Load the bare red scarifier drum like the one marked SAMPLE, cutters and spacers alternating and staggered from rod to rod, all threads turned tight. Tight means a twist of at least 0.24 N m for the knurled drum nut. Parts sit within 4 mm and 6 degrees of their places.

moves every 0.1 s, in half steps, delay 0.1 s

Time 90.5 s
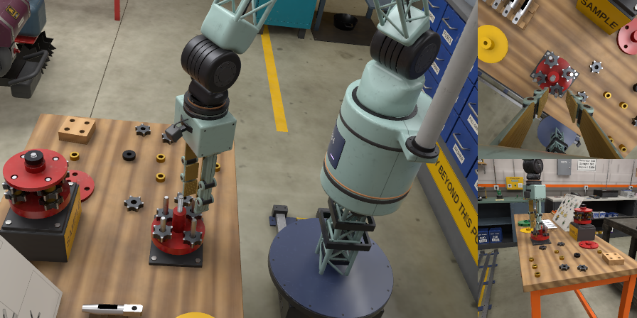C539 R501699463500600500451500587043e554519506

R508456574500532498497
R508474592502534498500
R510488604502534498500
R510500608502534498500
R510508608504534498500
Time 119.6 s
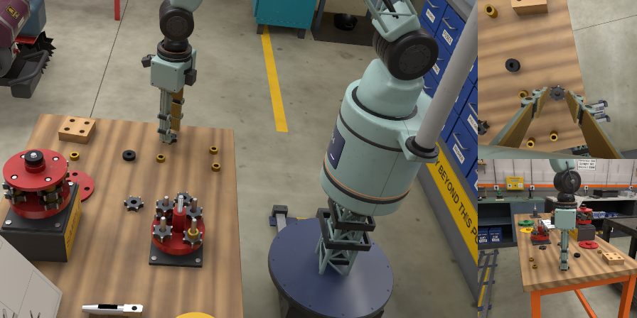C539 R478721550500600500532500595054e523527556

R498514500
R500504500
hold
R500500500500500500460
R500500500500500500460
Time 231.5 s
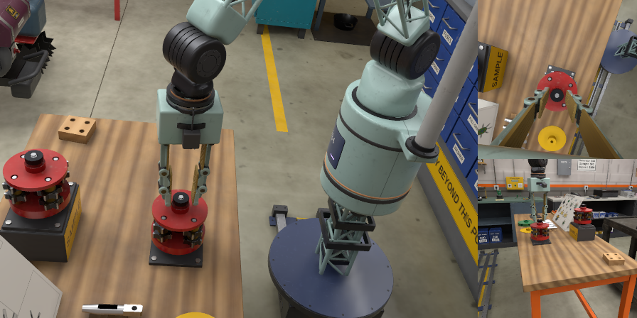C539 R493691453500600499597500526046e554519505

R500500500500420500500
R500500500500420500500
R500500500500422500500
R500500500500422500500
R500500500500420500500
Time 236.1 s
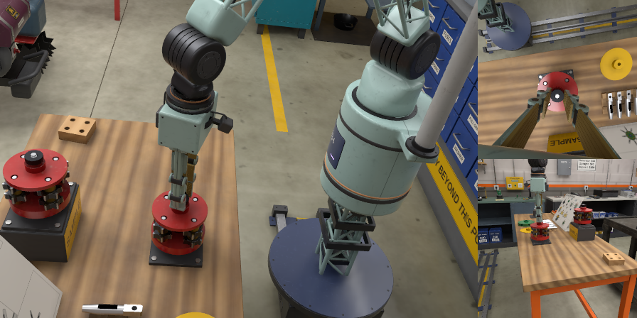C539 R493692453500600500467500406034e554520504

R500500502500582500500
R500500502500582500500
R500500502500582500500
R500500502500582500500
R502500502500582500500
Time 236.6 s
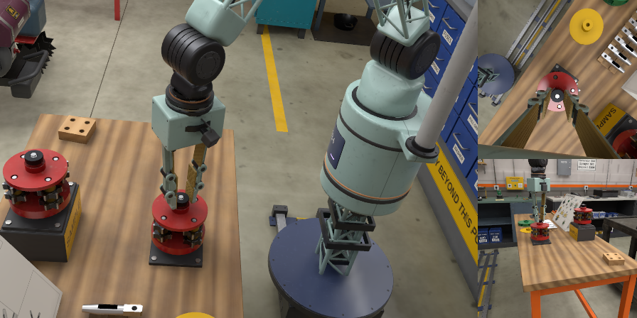C539 R493692453500600500411500455034e554520504

R502500504500582500500
R502500504500582500500
R502500504500582500500
R502500502500582498500
R502500502502582498500
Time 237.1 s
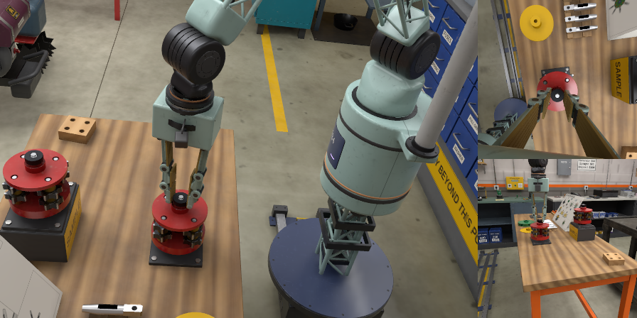C539 R493692453500600500405500530034e554520505

R502500500500582498500
R502500500500582498500
R502500502500582498500
R502500502500582498500
R502500502500582500500
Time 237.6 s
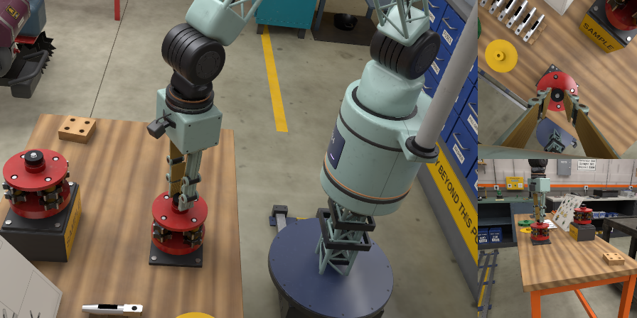C539 R493692453500600500452500588034e554520504

R502500500500582500500
R502500502500582498500
R502500502500582498500
R502500502500582500500
R502500502500582500500
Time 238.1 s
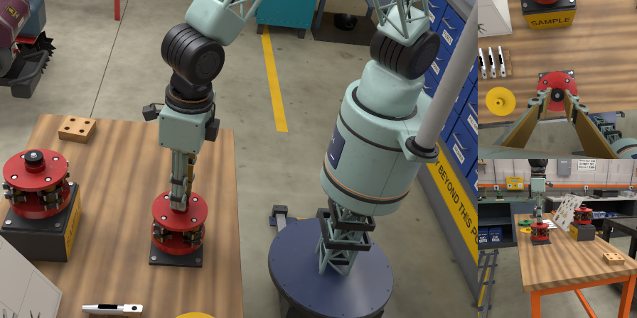C539 R493692453500600500527500596034e554520504

R502500502498582500500
R502500502498582500500
R500500502500584500500
R500500502502586498500
R502500500500586500500
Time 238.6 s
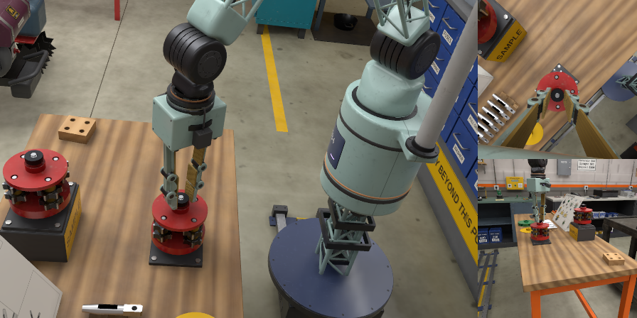C539 R493692453500600500585500552035e554520504

R502500500500586500500
R502498500500584500500
R500500500500586498500
R502500502500584502500
R502500502500572504500
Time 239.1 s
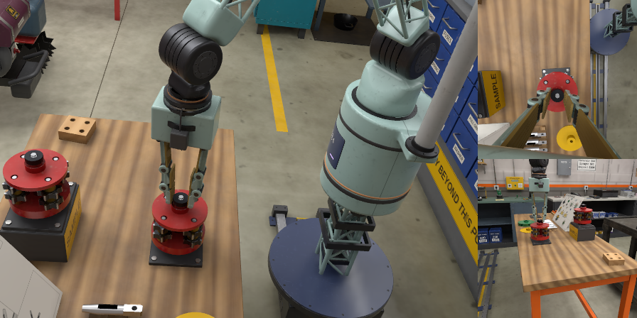C539 R493692453501600500597499476034e553520504

R502500500500556498500
R500500500500536496510
R500500500500518500500
hold
hold
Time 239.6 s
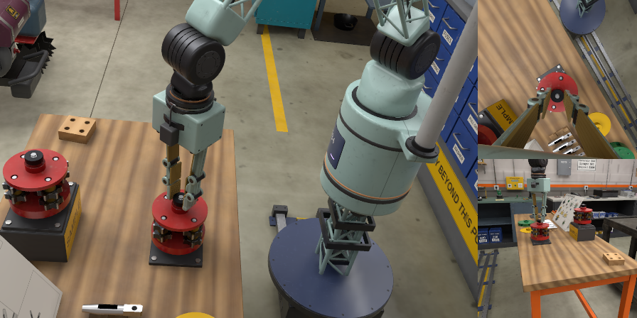C539 R493692453500600500578500437036e554520504

hold
hold
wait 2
R502480500500500500504
R502458502500500500513
R508430506
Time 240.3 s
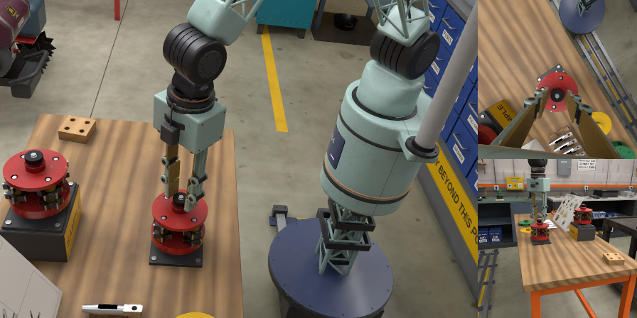C539 R493690453499600500578500437046e555519505

R514418512500500500520
R526414521
R537422529502500498503
R545442535
R545462535
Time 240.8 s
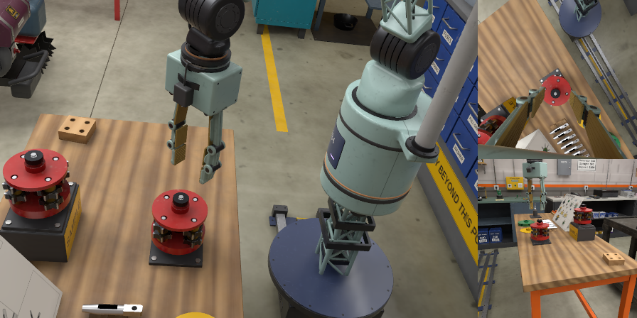C539 R499670458499600499578501437069e568507515

R535482529
R524492519
R512500510
R504500504
hold
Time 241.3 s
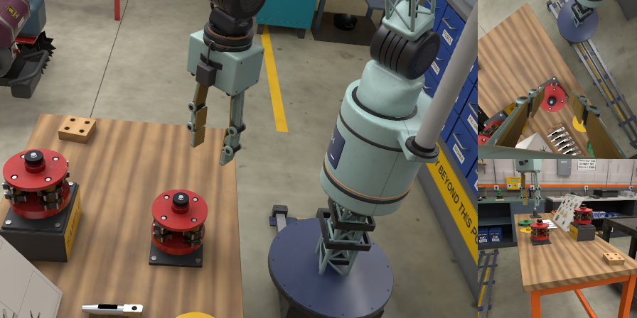C539 R507664464499600500578501437069e575501522

hold
hold
hold
hold
hold
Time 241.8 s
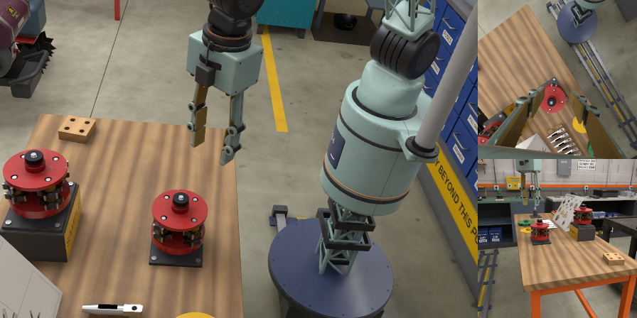C539 R507664464500600500578500437069e575502521

hold
hold
hold
hold
hold
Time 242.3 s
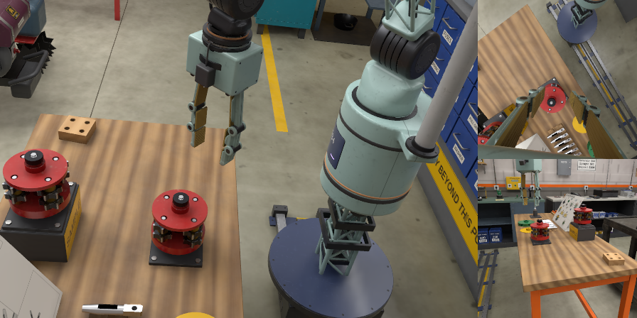C539 R507664464500600500578500437069e575502521

done
